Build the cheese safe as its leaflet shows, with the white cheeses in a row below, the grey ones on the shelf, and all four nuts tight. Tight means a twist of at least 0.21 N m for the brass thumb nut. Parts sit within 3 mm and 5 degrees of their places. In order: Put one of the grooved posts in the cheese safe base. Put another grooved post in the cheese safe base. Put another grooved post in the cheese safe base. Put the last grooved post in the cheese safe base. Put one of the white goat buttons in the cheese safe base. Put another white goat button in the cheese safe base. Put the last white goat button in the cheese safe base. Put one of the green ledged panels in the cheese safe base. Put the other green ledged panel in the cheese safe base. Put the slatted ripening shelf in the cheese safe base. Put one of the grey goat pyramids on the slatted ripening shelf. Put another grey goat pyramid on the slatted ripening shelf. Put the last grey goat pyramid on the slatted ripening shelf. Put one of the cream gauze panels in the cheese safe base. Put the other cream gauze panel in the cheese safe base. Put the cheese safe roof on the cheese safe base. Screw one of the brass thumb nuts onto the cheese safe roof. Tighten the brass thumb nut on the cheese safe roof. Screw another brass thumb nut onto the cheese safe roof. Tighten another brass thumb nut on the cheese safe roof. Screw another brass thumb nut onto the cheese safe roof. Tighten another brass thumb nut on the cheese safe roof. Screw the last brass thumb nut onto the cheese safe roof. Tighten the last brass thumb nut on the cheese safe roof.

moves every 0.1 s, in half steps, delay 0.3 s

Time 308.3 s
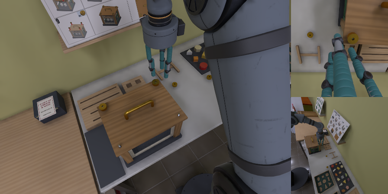C555 R506608358500600500478500403041e521517302

R532584549503460501500
R528590544503460501500
R526590540503460501500
R525588539503460501500
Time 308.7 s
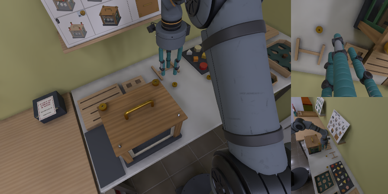C555 R515622371500600499505499400041e525526316

R525586539501462502500
R521572532501468502500
R515552523503478501500
R508530512503486501500
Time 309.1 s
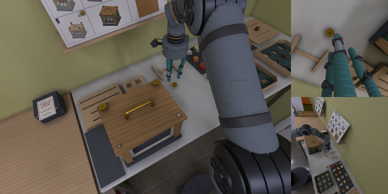C555 R521642380500600499534499406041e527537328

hold
hold
hold
hold
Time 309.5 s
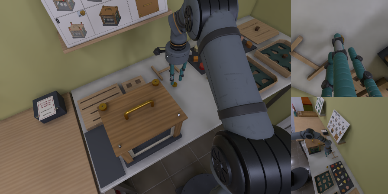C555 R524651384500600499548499412041e529546335

R502508499500500500504
R503516498500502500500
R506526498
R504534499
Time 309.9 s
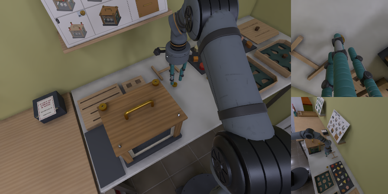C555 R524651384500600500548500412041e529546335

R502536499
R500532500
R500522500
R500512500503500501503
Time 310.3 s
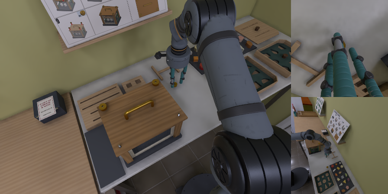C555 R525658383500600499547499412045e530549336

hold
R501502497500500500497
hold
hold
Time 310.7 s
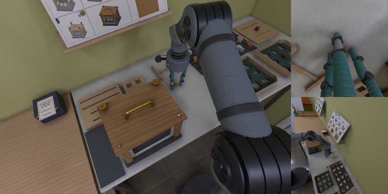C555 R525662384500600500547500412048e530552337

hold
hold
R500500500500500500460
R500502500500500500460
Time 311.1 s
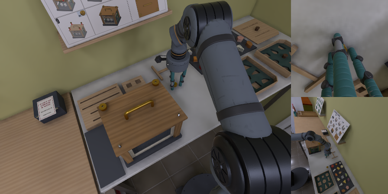C555 R525662383500600500547500412043e530552337

R500500500500500500461
hold
hold
hold
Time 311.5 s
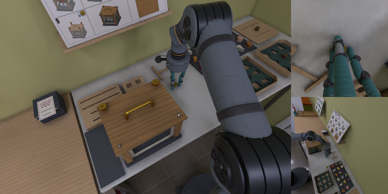C555 R525662383500600500547500412028e530552337

R500492500
R500480500500498500500
R497460495500484500500e498476482
R494438487500466500500
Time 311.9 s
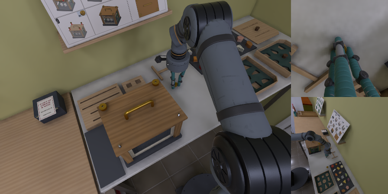C555 R525662383500600500547500412026e530552336

R487416477500442500500
R485404469497422499500
R482396464497408499500
R479394464497404499500
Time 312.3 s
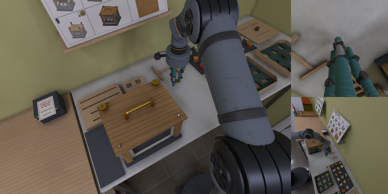C555 R524651382500600501562501422026e529546333

R480394463497402499500
R480394463497402499500
R480394463497402499500
R480396463497404499500
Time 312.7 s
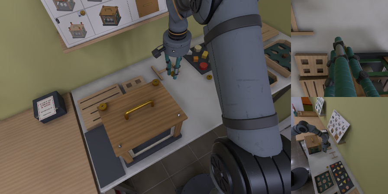C555 R520629374500600501598500478026e528529323

R477410453496404501500
R471426445496402501500
R462454427497402499500e487470437
R452478412499402498500
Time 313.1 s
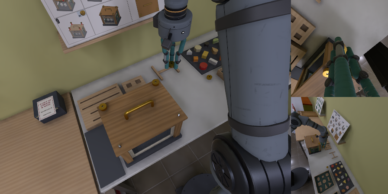C555 R516607366500600502588499548026e528514312

R447492401499402498500
R446496399499404498500
R448500402497404499500
R447500401497404499500
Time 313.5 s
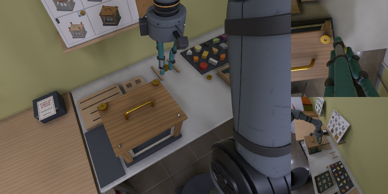C555 R507598350500600501533499594026e526507298

R448500398497406499500
R448500398498406501500
R446502399498406501500
R447504401498404501500
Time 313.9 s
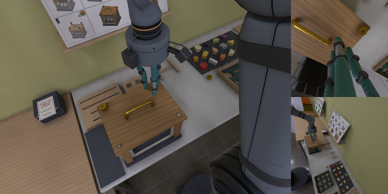C555 R495598328500600501462499593026e524502283

R448512402497404499500e486500452
R449522404497404499500
R451530410498408501500
R456532419499416503500
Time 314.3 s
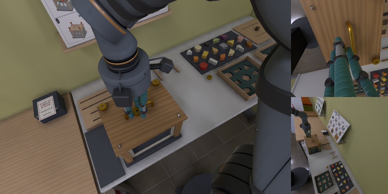C555 R483599306500600501411500545026e523500270

R467526438498436501500
R480518458498458501500
R490508480498480501500
hold
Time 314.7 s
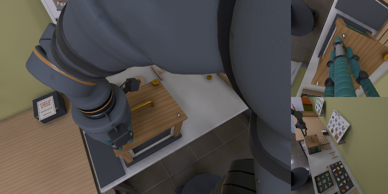C555 R473605288501600500402501481026e518501263

hold
hold
R499502506
R498504511
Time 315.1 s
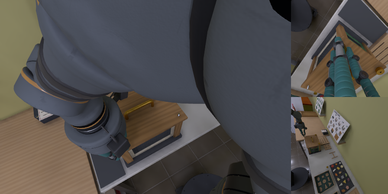C555 R471607284500600500405500468026e516501261

R493508519
R493512522
R492514517
R495512510501500502500
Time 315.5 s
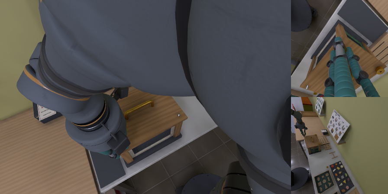C555 R471607285500600500405500469026e515502262

R497510502
R499510498
hold
R500504500
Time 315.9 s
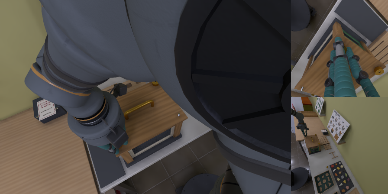C555 R469610289500600500405500469026e512503265

hold
hold
hold
R500504500
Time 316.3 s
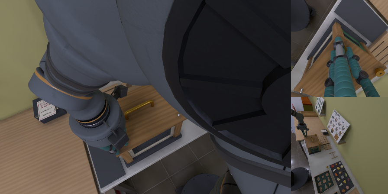C555 R469612289500600500405500469026e512503265

R500510500500502500500
R500508500500522500500
R499502498498546501500
R499502498500574500500
R499502498500594500500
